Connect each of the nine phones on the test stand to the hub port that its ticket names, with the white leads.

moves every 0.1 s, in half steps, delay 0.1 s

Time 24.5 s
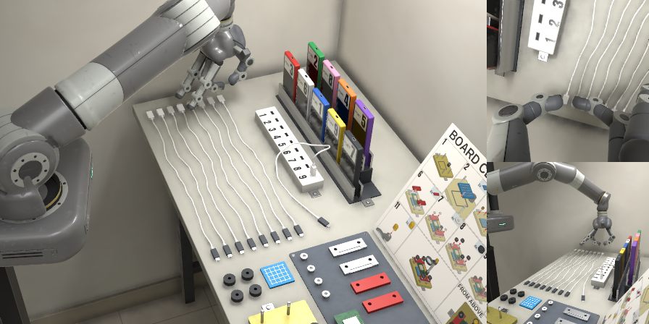C542 R491793650504600498417503445015t500480658i530625657m500518660r470622659e475690558

R490518522514526525500e531550480
R495516515516526523500e534544472
R497516511513518518500e525532477
R498514504508510512500
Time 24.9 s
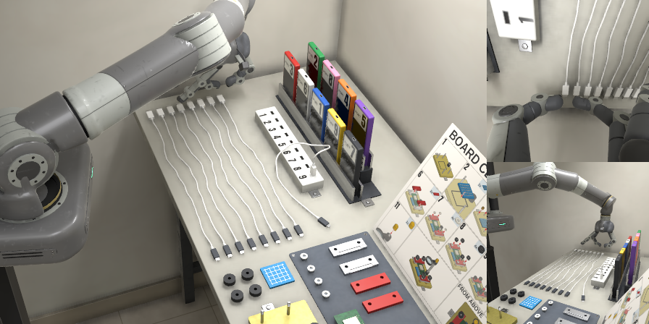C542 R489797655487599510408492462015t500480658i530625657m500518660r470622659e481699555

R499510501
R500502500501502501500
R500500500
hold
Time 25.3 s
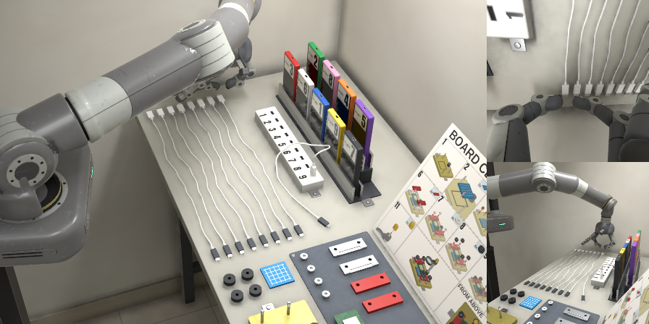C542 R489798655484598512407489465015t500480658i530625657m500518660r470622659e482702553

hold
hold
R505536490
R509568483
R508564488
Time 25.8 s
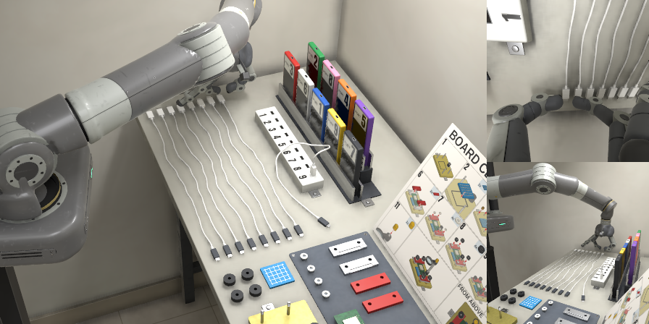C542 R489804654484598512407489465015t500480658i530625657m500518660r470622659e483704553

R503536494
R499514499
hold
Rt500500501
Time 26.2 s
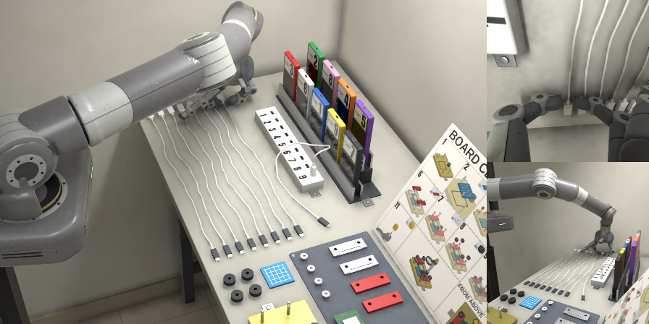C542 R490811653484598512407489465014t500480657i530625657m500518660r470622659e484709553

hold
Rt500503501m500496500r500502498
Rt500504500m500495500
R499502499500500500500t500504500
Rt500504500m500495500
